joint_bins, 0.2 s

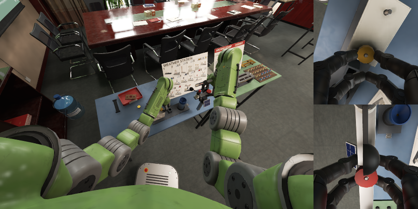R joints 10 20 73 19 121 147 80, 596 -287 273, -1 0 -100, 86 51 -1, 16, tips 19 -15 145, 18 17 145, -18 17 145, -18 -16 145. L joints -23 26 14 70 125 142 23, 552 3 116, 0 0 -100, 57 82 0, 19, tips 18 17 147, 18 -18 147, -18 -6 142, -18 6 142. Torso joints 752. Base. Camera 107 6 807, 56 6 -83, 10 -99 0

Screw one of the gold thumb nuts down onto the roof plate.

128 128 128 128 128 128 128 4 128 128 128 128 128 128 128 128 128 128 128 128 125 119 142 123 128 128 40 9 128 128 128 128 128 128 128 128 128 128 128 129 128 128 128 128
